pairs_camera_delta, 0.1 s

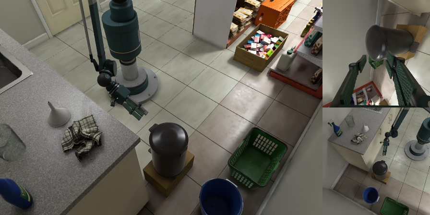R -122 36 1434, 73 66 19, -47 28 84, 70. Camera 1837, -3 -61 -79

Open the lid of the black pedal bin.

position x=+1 y=+13 z=+17 rotation rx=+0.0 ry=+0.0 rz=+0.0 grip=-1
